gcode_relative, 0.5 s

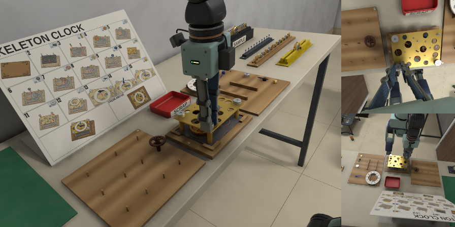R 402 60 73, -1 0 -100, 15 -99 0, 19. Base. Camera 130 451 396, 60 -60 -53, -75 -65 -11

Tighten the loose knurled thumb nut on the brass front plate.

G91 G1 X-0.1 Y0.3 Z-0.1 A0.2 B0.1 C-59.6 S13.2
